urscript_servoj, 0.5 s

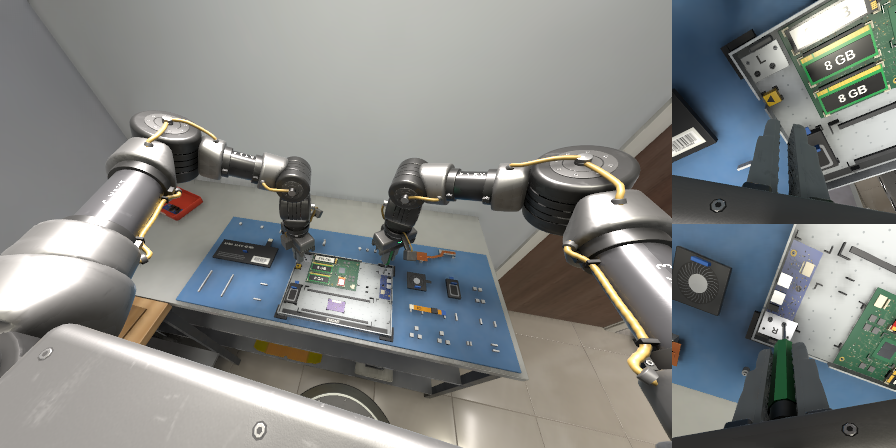R joints 92 2 -112 81 -69 5 132, 533 -43 116, 0 0 -100, -62 79 0, 16. L joints 92 27 -115 102 -71 0 -54, 481 228 99, -8 7 -99, -62 -79 0, 9. Torso joints 795. Base. Head 14 48. Camera 126 19 689, 65 16 -74, 24 -97 0
servoj([1.6086, 0.0417, -1.9560, 1.4221, -1.1978, 0.0906, 2.2954]) # right
rq_move(219) # right
servoj([1.6022, 0.4688, -2.0041, 1.7771, -1.2394, 0.0041, -0.9457]) # left
rq_move(234) # left
set_torso([0.795])
set_base([0.000, 0.000, 0.0000])
set_head([0.2431, 0.8364])

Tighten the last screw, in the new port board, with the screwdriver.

servoj([1.6724, 0.0284, -2.0347, 1.4585, -1.1237, 0.1492, 1.7986]) # right
rq_move(255) # right
servoj([1.5992, 0.4682, -2.0053, 1.7736, -1.2374, 0.0025, -0.9482]) # left
rq_move(233) # left
set_torso([0.796])
set_head([0.2411, 0.8365])
